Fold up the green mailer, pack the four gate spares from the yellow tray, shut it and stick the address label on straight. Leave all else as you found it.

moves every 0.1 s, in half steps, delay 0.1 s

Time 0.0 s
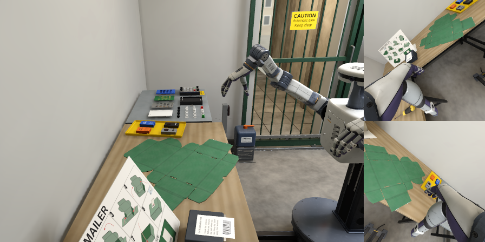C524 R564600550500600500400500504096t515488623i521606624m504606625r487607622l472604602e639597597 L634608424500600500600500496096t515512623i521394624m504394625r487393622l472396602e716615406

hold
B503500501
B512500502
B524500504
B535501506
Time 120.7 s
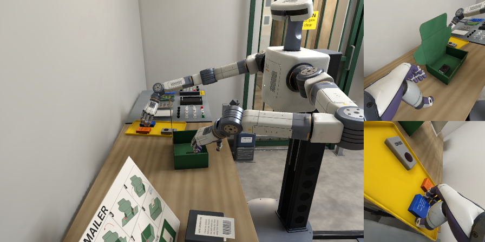C524 R443662606467594505483500401049t515512624i521575626m504577626r487576622l473573609e538597628 L522622460516591538591501459054t515488624i521418626m504418626r487418621l472416609e612576402

Rt500512499i500496499m500497499
Rt501518498i500493499m500495499
R500496500i500491499r500498500
R500486500t501516497i500489498m500494498l500498500
R500460500m500493499r500497500e504478528
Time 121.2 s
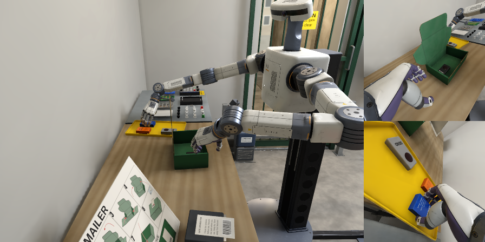C524 R444662606467594506483500401045t516516624i521575626m504576625r487574622l473573609e539597629 L522622460516591538591501459054t515488624i521418626m504418626r487418621l472416609e612576402

R500428500e508462542
R513418500500506500500m500494499
R536430500500514500500
R554448502500522500500
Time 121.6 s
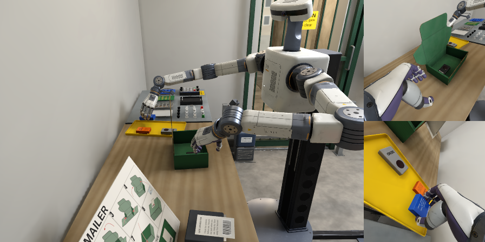C524 R446648606467594508479501402044t516515624i521574625m504575626r487573622l473571609e543590642 L522622460517591539591501459054t515488624i521418626m504418626r487418621l472416609e612576402

R569462503499530502500t500517498r501498499
R586476501500538500500
R602486499498542499500
R612488493497546500500
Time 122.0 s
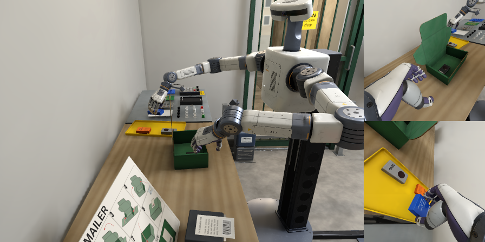C524 R463642607469594516456501410044t516515624i521574625m504575626r488572621l473571609e557584660 L522622460516591539591501459054t515488624i521418626m504418626r487418621l472416609e612576402

R615488493497548500500e572484561
R608490472498550499500e550500536
R600490446500552497500
R581488409498554499500r500500501
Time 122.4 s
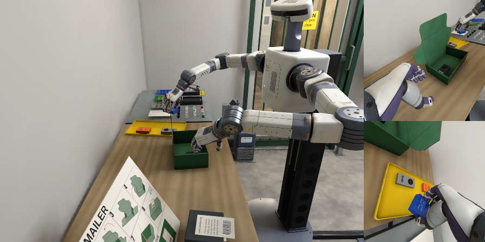C524 R485640603476594525429501430044t516515625i521574625m504575626r488572621l473571609e567582669 L522622460516591538591501459054t515488624i521418626m504418626r487418621l472416609e612576402

R565488381500552500500
R553488364500550500500
R550488361500548500500e396540383
R545492360500546500500r500498500e396532363
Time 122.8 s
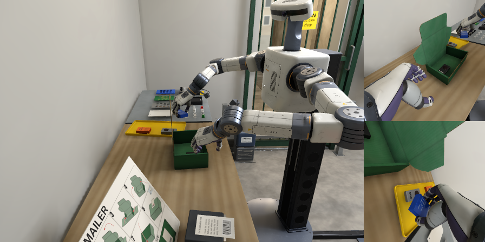C524 R497638578486594531409500459044t515515625i521574625m504575626r488572622l473571609e552590653 L522622460517591538591501459054t515488624i521418626m504418626r487418621l472416609e612576402

R537496361501540498500e404520350
R524500364501532498500e422518346
R515506367501524498500e444520347
R509508368500522500500e461520348
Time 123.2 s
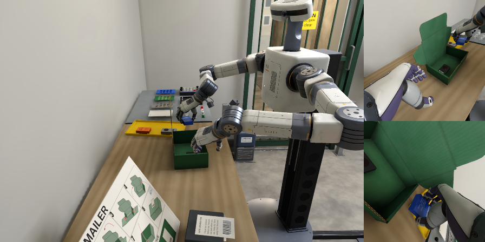C524 R503638552494594534402500481044t516515625i521574625m504575626r488572622l473571609e536595624 L522622460517591538591501459054t515488624i521418626m504418626r487418621l472416609e612576402

R508510369500520500500e476518352
R507508397500516500500e488512382
R505504435500510500500
R502502471
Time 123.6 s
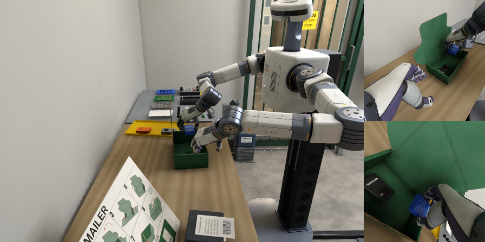C524 R504639531498594535400501493044t516515625i521574625m504575626r488572622l473571609e533597600 L522622460517591539591501459054t515488624i521418626m504418626r487418621l472416609e612577402

hold
hold
hold
hold
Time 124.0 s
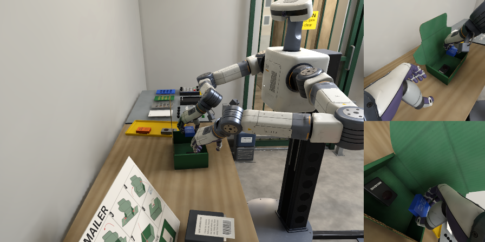C524 R504640530498594534400500493044t516515625i521574625m504575626r488572622l473571609e533597598 L522622460516591538591501459054t515488624i521418626m504418626r487418621l472416609e612576402

R498536499
R498572499
R500594500
R500588500e515534497
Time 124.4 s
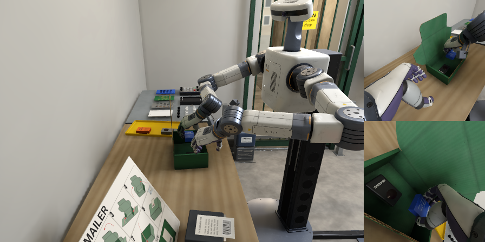C524 R504651529498594534400501493044t516515625i521574625m504575626r488572622l473571609e535603598 L522622460516591538591501459054t515488624i521418626m504418626r487418621l472416609e612577402

R500572500
R500552500
R500528500
hold
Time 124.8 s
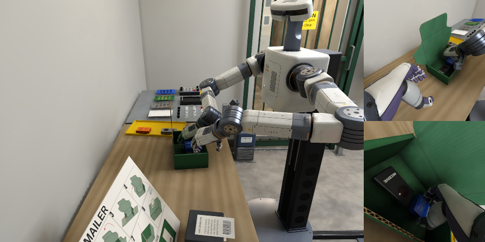C524 R504662529498594534400500493044t516515625i521574625m504575626r488572622l473571609e537607597 L522622460516591538591501459054t515488624i521418626m504418626r487418621l472416609e612576402

hold
R500500500t501513498i500493499m500496499r500499500
R500498500t500504500i500498500m500499500
R500496500t500499500i500501500m500501500r500501500l500501500
R500488500t500497500i500503500m500503500r500504500l500504500
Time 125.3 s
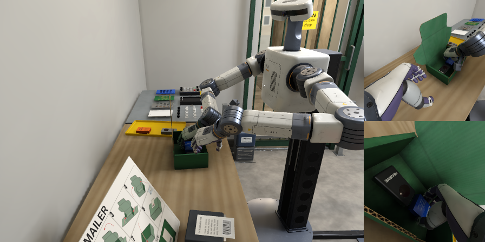C524 R504662529498594534400500493047t516514625i521575626m504576626r488572622l473571609e537607597 L522622460516591538591501459054t515488624i521418626m504418626r487418621l472416609e612576402

R500458500t500495500i500505500m500505500r500506500l500506500
R500424500t500492500i500510500m500510500r500513500l500515500
R500404503t499495500i500508500m500508500r500511500l500513500e481456505
R500404513500498500500t499498500e481454515
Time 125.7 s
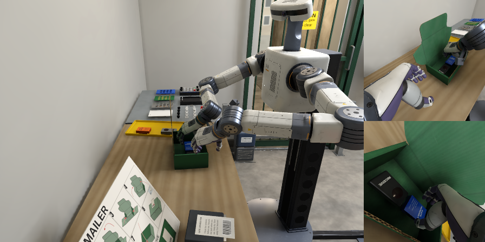C524 R504649529498594534400500493063t516507625i521584626m504584626r488583622l473586610e535602598 L522622460516591539591501459054t515488624i521418626m504418626r487418621l472416609e612576402

R498424549496490499500t499501500i500501500e488462564
R497452589490482500500e504474619
R495476623486476499500
R494490635486472499500
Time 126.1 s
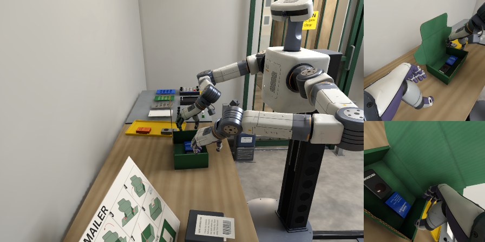C524 R503638544494596528402499482063t515508625i521585626m504586626r488586622l473588610e535596619 L522622460516591539591501459054t515488624i521418626m504418626r487418621l472416609e612576402

R490500637488470499500
R481502632490466500500e583472663
R465508627494460501500e589462643
R451512622500456503500
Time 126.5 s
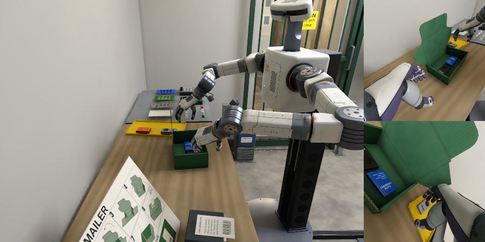C524 R499638570489597520409498459063t515508625i521585626m504586626r488586622l473588610e550591651 L522622460516591539591501459054t515488624i521418626m504418626r487418621l472416609e612576402

R441516619503452502500
R435518609505450504500
R424518585505450504500
R411516555505450506500
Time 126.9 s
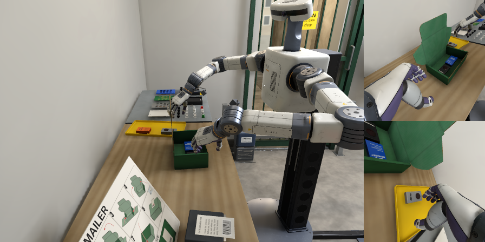C524 R486642592481597517428498431063t515508625i521585626m504586626r488586622l473588610e563585665 L522622460516591538591501459054t515488624i521418626m504418626r487418621l472416609e612576402

R397514516505450506500
R389516487505452506500
R385516469504454505500
R389514467504456505500
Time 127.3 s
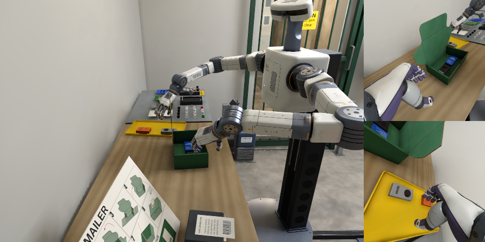C524 R464645591472595512454498411063t515508625i521585626m504586626r488586622l473588610e552586655 L522622460516591538591501459054t515488624i521418626m504418626r487418621l472416609e612576402

R398512469506460505500
R407512473506462505500
R423510478504468505500
R447508487502478504500
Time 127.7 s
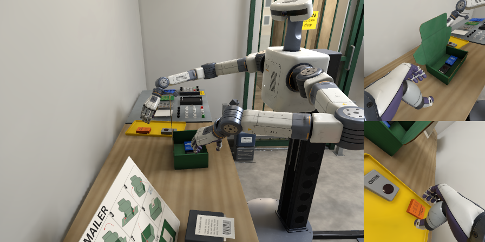C524 R445647585468594506479499402063t515508625i521585626m504586626r488586622l473588610e539591633 L522622460517591538591501459054t515488624i521418626m504418626r487418621l472416609e612576402

R469506494503488502500
R487502500
hold
hold
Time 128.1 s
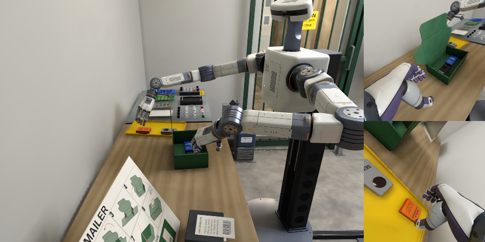C524 R441648584467594506484500401063t515508625i521585626m504586626r488586622l473588610e536591626 L522622460516591538591501459054t515488624i521418626m504418626r487418621l472416609e612576402

hold
R496526505
R491550508
R492560507
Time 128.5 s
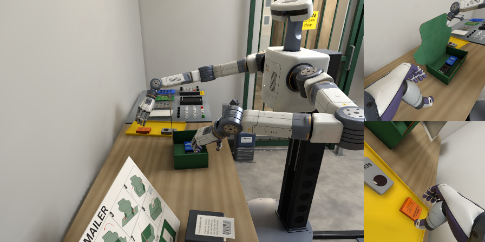C524 R441653585467594506484501401063t515508625i521585626m504586626r488586622l473588610e535593623 L522622460516591538591501459054t515488624i521418626m504418626r487418621l472416609e612576402

R495548504
R499544502
R502538501
R500524500
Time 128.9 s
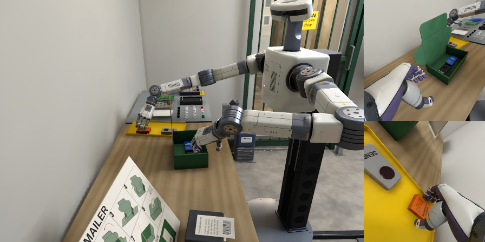C524 R440662586467594506484500401063t515508625i521585626m504586626r488586622l473588610e535597617 L522622460516591538591501459054t515488624i521418626m504418626r487418621l472416609e612576402

hold
hold
hold
Rt500504500i500495500m500495500r500495500l500496500
hold
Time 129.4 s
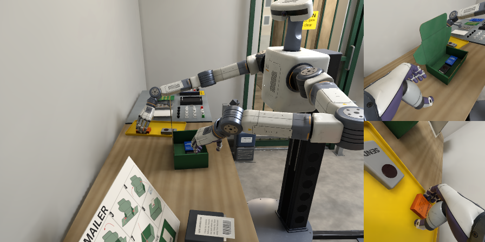C524 R440662585466594506484500401062t515508625i521585626m504585626r488585622l473586610e535597616 L522622460516591538591501459054t515488624i521418626m504418626r487418621l472416609e612576402

Rm500495500r500495500
Rt500503500i500495500m500494500r500495500l499497499
Rt500504500i500495500m500494500r500495500l500497500
Ri500495500m500494500r500495500l500496500
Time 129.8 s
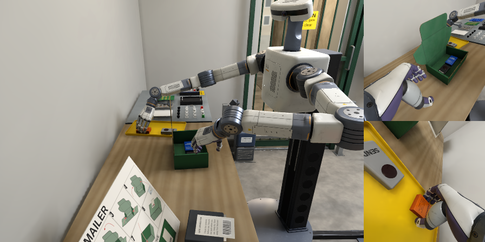C524 R440662585466594506484500401051t515513625i521580626m504578626r488578622l473581609e535597616 L522622460516591539591501459054t515488624i521418626m504418626r487418621l472416609e612576402

Rt500504500i500495500m500494500r500495500l500495500
R500504503500500500500t500499500i500495500m500499499r500495500
Ri500495500r500495500l500496500
Ri500494500r500495500l500495500
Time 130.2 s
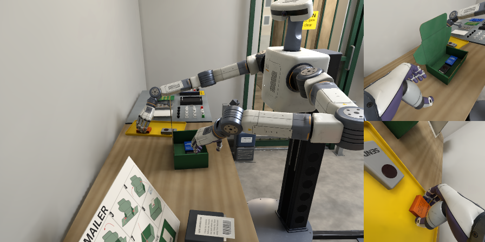C524 R440662585466594505484500401049t515512625i520576626m504576626r488572622l473576609e535597617 L522622460516591539591501459054t515488624i521418626m504418626r487418621l472416609e612576402

Rr500495500l500495500
Rt500501500i501499500r500498500
Rt501509499i501497499m500498500r500501500
Rt501515498i500494498m500497499
Rt501518497i500491498m500496499
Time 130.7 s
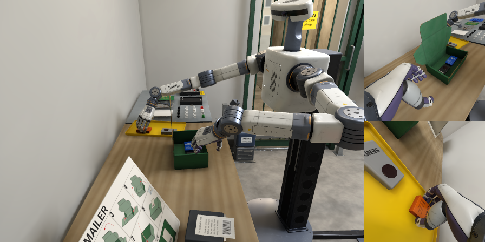C524 R440662586466594505484500401046t515514624i521575625m504575625r487571622l473571609e535597617 L522622460516591538591501459054t515488624i521418626m504418626r487418621l472416609e612576402

Rr500498500
R500496500t500516498i500489499m500494499r500496500l500499500
R500486500
R500460500i500489498e499478530
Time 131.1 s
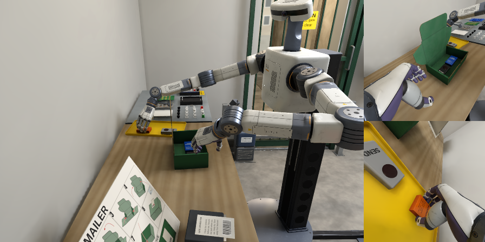C524 R440662586466594506484500401045t515515624i521574626m504574625r487569622l473571609e535597618 L522622460516591538591501459054t515488624i521418626m504418626r487418621l472416609e612576402

R500430500r500496499e502464542
R512418504500506500500e511464567
R534430509500514500500e529472593
R552446515500522500500e541470608
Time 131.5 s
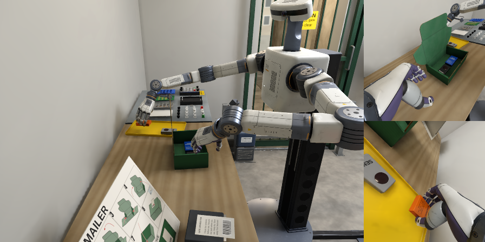C524 R443648586467594508480501402045t515514624i521573625m504574625r487568622l473571609e537591631 L522622460516591539591501459054t515488624i521418626m504418626r487418621l472416609e612576402

R569462518500528500500
R588474523498536499500
R606488524498542499500
R617488525497546500500e577486593
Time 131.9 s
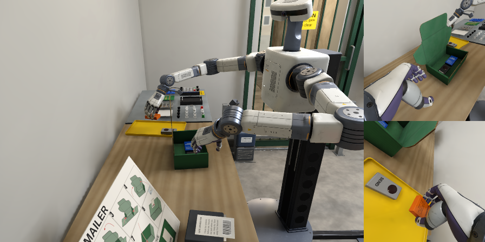C524 R459642592469594516457501410045t515514624i521573625m504573625r487568622l473571609e549584652 L522622460516591539591501459054t515488624i521418626m504418626r487418621l472416609e612576402

R624488523498550499500e578498579
R619488506498554499500
R607488479498554499500
R589488438500554500500
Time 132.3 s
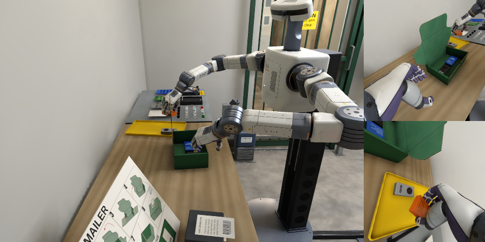C524 R483640594476594525428500430045t515514624i521573625m504573625r487568622l473571609e562584664 L522622460516591538591501459054t515488624i521418626m504418626r487418621l472416609e612576402

R572486404500554500500
R564486382501556498500e416534409
R559490379501554498500e407532385
R548494373501546498500e406522364
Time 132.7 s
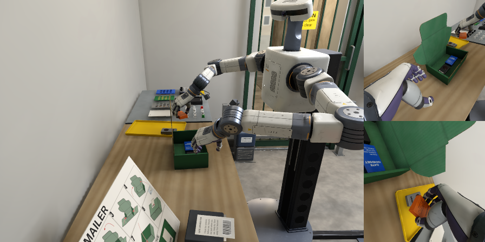C524 R497638574487594531408500462045t515514624i521573625m504573625r487568622l473571609e548591649 L522622460517591538591501459054t515488624i521418626m504418626r487418621l472416609e612576402

R538498370501538498500t499518497r501498499e417520352
R523502369501530498500e434520347
R512506370500524500500e453522352
R508508372500520500500e469520354
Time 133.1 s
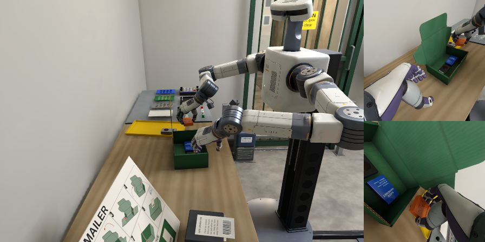C524 R503638549494594533401500483044t515514624i521573625m504574625r488569622l473571609e535595620 L522622460517591538591501459054t515488624i521418626m504418626r487418621l472416609e612576402

R508510382500518500500e482514364
R506506414500512500500
R502504451500506500500
R501500483
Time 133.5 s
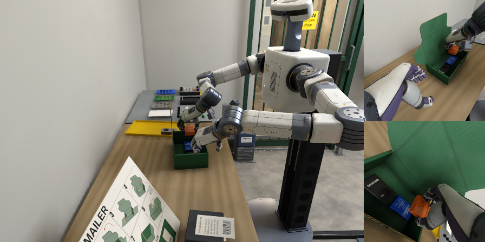C524 R504640530498594534400500493044t515514624i521573625m504574625r488569622l473571609e533597599 L522622460517591539591501459054t515488624i521418626m504418626r487418621l472416609e612576402

R500500497
R500500500
R501500498500500500500
hold
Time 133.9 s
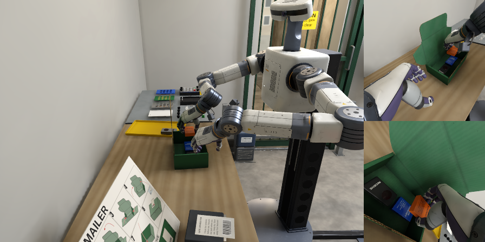C524 R504640530498594534400500493044t515514624i521573625m504574625r488569622l473571609e533597599 L522622460516591538591501459054t515488624i521418626m504418626r487418621l472416609e612576402

R500500500
R498518499
R498546496
R501570496
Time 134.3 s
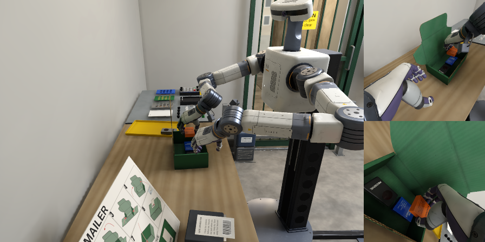C524 R504643530498594534400500493044t515514624i521573625m504574625r488569622l473571609e533599598 L522622460516591538591501459054t515488624i521418626m504418626r487418621l472416609e612576402

R501574496
R501562498
R500544500
R500526503
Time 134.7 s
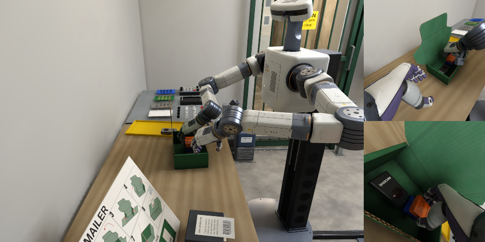C524 R504656529498594534400500493044t515514624i521573625m504574625r488569622l473571609e536605598 L522622460516591538591501459054t515488624i521418626m504418626r487418621l472416609e612576402

R500512500
R500502500
hold
Rt501518498i499491499
Rt501512499i499494499m500497499r500498500
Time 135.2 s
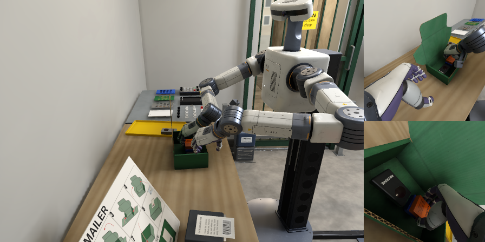C524 R504657529498594534400500493044t515514624i521573625m504574625r488569621l473571609e536606598 L522622460516591538591501459054t515488624i521418626m504418626r487418621l472416609e612576402

R500498500t500504500i500498500m500499500r500499500e497492500
R500496500t500498500i501501500m500501500r500501500l500501500
R500494500t499497500i501503500m500503500r500504500l500504500
R500486500t500495500i500506500m500507500r500507500l500507500
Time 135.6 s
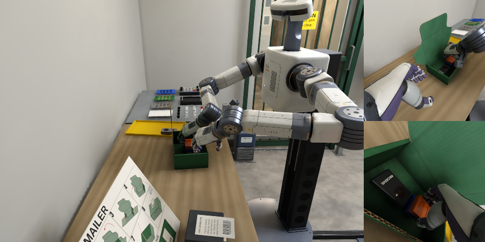C524 R504657529498594534400500493048t515512625i521575626m504575625r488569622l473571609e536605598 L522622460516591538591501459054t515488624i521418626m504418626r487418621l472416609e612576402

R500454500t500492500i500511500m500511500r500513500l501513500
R499424504t500497500i500508500m500508500r500513500
R499410524496496499500l500506500
R498420552491490495500t500502500l499503500e489462573
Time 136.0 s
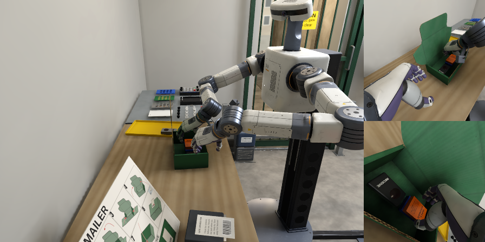C524 R504647530498594534400500493064t515506625i521585626m504585625r488583622l474584609e534600600 L522622460516591539591501459054t515488624i521418626m504418626r487418621l472416609e612576402

R496450593485482493500l499503500e506474629
R493478623479476491500e531486671
R493498639477472490500l500502500e559490691
R493500636477468490500e580482681
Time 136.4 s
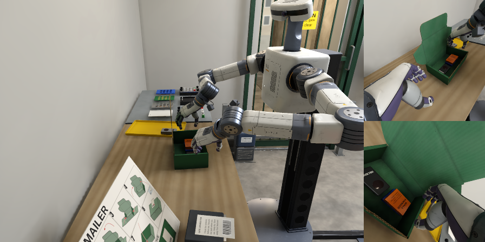C524 R503638549498597522402503479062t515508625i521585626m504585625r488585622l473587609e539596631 L522622460516591539591501459054t515488624i521418626m504418626r487418621l472416609e612576402

R491504625479462488500
R488510610481456488500
R484512596486452489500
R479514582487452490500
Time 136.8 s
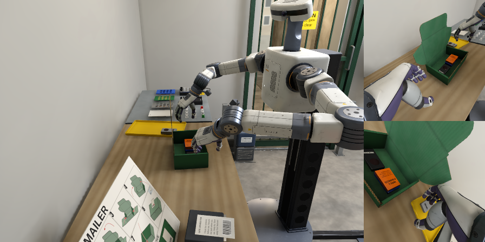C524 R501639572502600509412506452062t515508625i521585626m504585625r488585622l473588609e557591658 L522622460516591539591501459054t515488624i521418626m504418626r487418621l472416609e613576402

R472516565489452491500
R468516548490452490500
R460516525490450490500
R452516506489450491500
